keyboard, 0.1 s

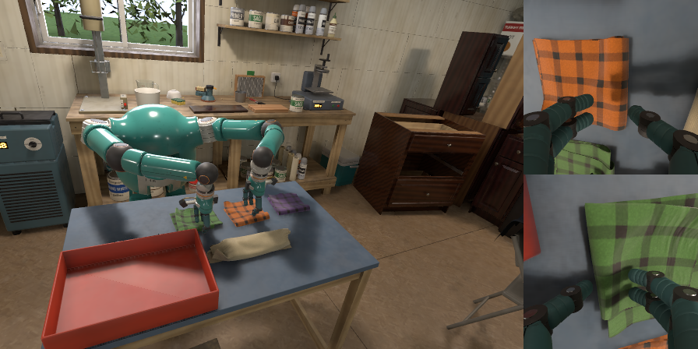R -146 663 846, -8 98 16, -42 -18 89, 39, tips 0 -29 146, 12 27 147, -12 27 147. L 28 618 917, -8 98 17, 41 19 -89, 38, tips 0 28 146, 12 -27 147, -12 -27 147. Base. Camera 689, 5 46 89, 99 -11 0

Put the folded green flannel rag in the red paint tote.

R> f1
